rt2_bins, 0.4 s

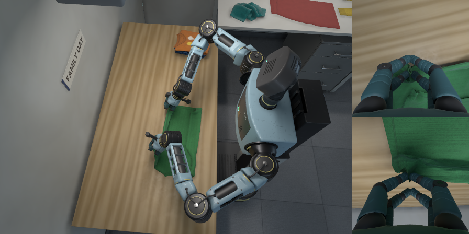R 461 -190 845, 38 -4 -93, 10 99 0, 0, tips 18 -10 129, 19 6 128, -19 5 128, -19 -4 127. L 511 77 895, 44 -13 -89, -29 -96 0, 0, tips 19 4 131, 19 -5 132, -19 -8 130, -19 8 130. Base. Camera 375 468 2039, 3 -44 -90, -100 -6 0

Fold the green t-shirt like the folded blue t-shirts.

0 115 128 128 127 116 128 255 128 128 128 128 128 128 128 128 128 128 128 128 102 133 127 123 110 146 255 128 128 128 128 128 128 128 128 128 128 128 128 128 128 128
